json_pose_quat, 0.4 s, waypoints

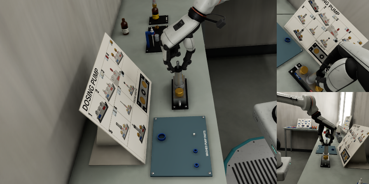R 488 -139 137, 1 -1 -100, 100 8 1, 11, tips 22 43 176, 22 88 178, 9 64 89, -15 61 80, -31 59 72. Camera 636 726 793, 1 -76 -65, -99 10 -14
{"arm": {"position": [0.488, -0.139, 0.137], "rotation": [0.008, 0.678, 0.735, 0.001], "gripper": 0.011, "thumb": [0.022, 0.043, 0.176], "index": [0.022, 0.088, 0.178], "middle": [0.009, 0.064, 0.089], "ring": [-0.015, 0.061, 0.080], "little": [-0.031, 0.059, 0.072]}}

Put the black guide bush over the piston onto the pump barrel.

{"arm": {"position": [0.488, -0.138, 0.139], "rotation": [0.007, 0.678, 0.735, 0.000], "gripper": 0.016, "thumb": [0.022, 0.039, 0.176], "index": [0.022, 0.092, 0.178], "ring": [-0.015, 0.061, 0.079], "little": [-0.030, 0.059, 0.073]}}
